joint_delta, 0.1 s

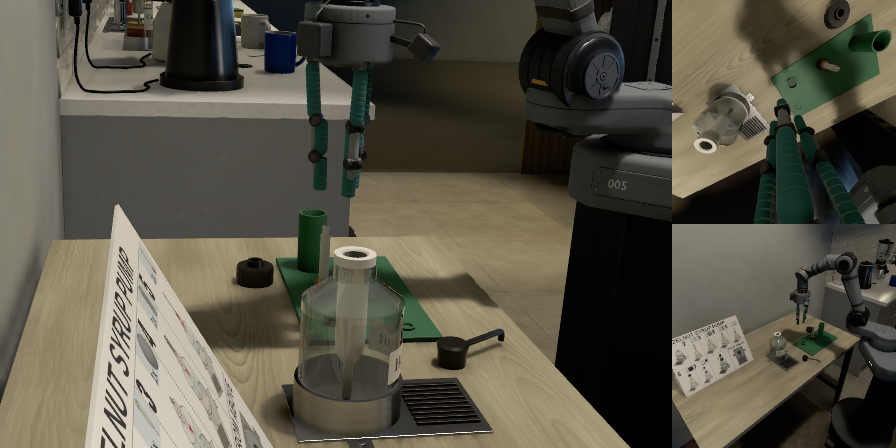R joints 39 -8 17 104 -18 69 -13, 470 -270 203, 1 0 -100, -61 -79 -1, 32. Torso joints 705. Base. Camera 1375 235 467, -83 -47 -29, -50 86 5

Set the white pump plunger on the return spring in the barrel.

R556503480549507471397500 B500500500
